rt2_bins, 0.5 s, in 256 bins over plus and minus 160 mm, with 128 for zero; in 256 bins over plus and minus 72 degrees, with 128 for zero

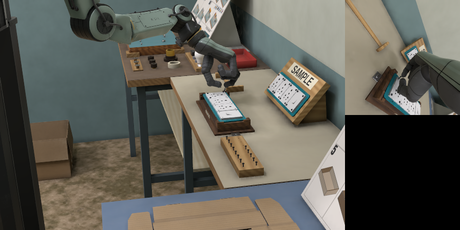R 503 320 55, 10 -42 -90, 97 24 0, 0, tips 22 44 128, 24 69 131, 8 52 88, -14 49 79. Base. Camera 528 -1388 619, -10 93 -36, 99 9 -4

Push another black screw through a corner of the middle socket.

0 120 126 118 128 128 128 255 128 128 128 128 128 128 128 128 128 128 128 128 128 128 128
